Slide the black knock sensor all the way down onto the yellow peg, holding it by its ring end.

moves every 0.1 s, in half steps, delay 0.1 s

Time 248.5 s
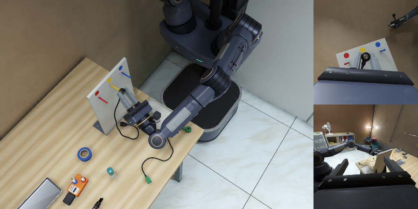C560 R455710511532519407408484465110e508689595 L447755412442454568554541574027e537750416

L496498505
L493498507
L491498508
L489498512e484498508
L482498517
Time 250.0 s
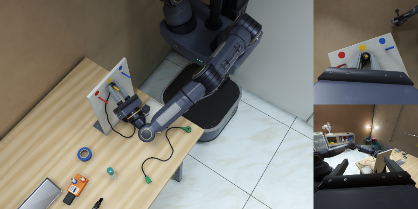C560 R455710511532519407408484465110e508689595 L437755419442454568554541574027e530751420

hold
hold
hold
hold
hold
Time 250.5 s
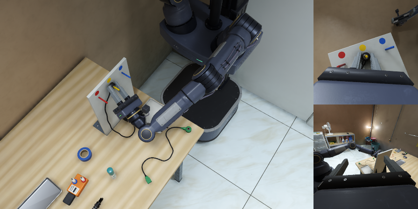C560 R455710511532519407408484465110e508689595 L437755419442454568554541574027e530751420

L501498504500500500523
hold
hold
hold
hold
hold
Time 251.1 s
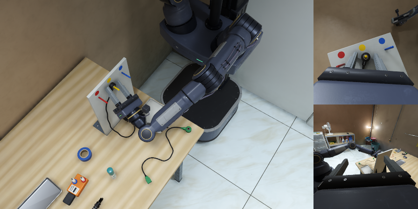C560 R455710511532519407408484465110e508689595 L437755419442454568554541574049e530751420

L501498502
L503498498
L508498494
L521498488
L533498481
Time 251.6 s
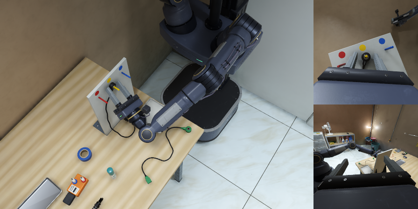C560 R455710511532519407408484465110e508689595 L437755418442454568554541574050e530751420

L543498471
L550498467
L550498467
L545496470
L533498478
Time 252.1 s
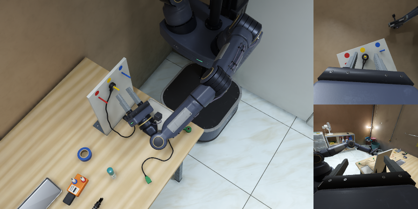C560 R455710511532519407408484465110e508689595 L449755410442454567554540574050e537749416

L521498488
L509498496
hold
hold
hold
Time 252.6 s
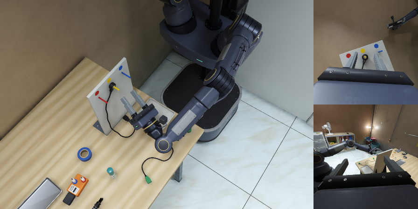C560 R455710511532519407408484465110e508689595 L453755407442454568554541574050e540749414

hold
hold
hold
hold
hold
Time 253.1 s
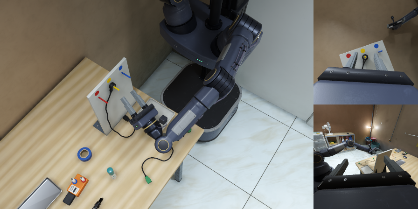C560 R455710511532519407408484465110e508689595 L453755407442454568554541574050e540749414

done
